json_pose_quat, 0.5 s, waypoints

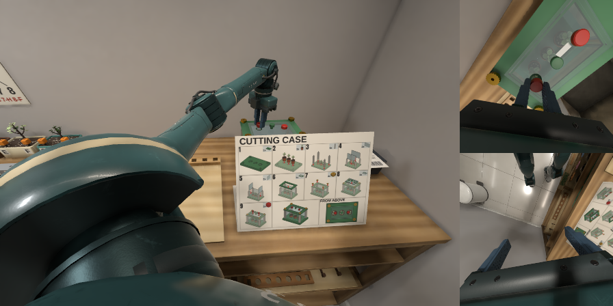R 329 -125 383, 0 0 -100, 0 100 0, 110. L 570 507 187, 0 0 -100, -5 -100 0, 24. Base. Head 53 38. Camera 81 69 541, 47 62 -62, 80 -61 0
{"right": {"position": [0.329, -0.125, 0.383], "rotation": [0.000, 0.000, 1.000, 0.000], "gripper": 0.110}, "left": {"position": [0.570, 0.507, 0.187], "rotation": [0.002, -1.000, 0.027, -0.001], "gripper": 0.024}, "base": [0.000, 0.000, 0.000], "head": [0.920, 0.671]}

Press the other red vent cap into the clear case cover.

{"right": {"position": [0.329, -0.126, 0.383]}, "left": {"position": [0.571, 0.509, 0.176], "rotation": [-0.004, -1.000, 0.023, -0.003], "gripper": 0.000}}
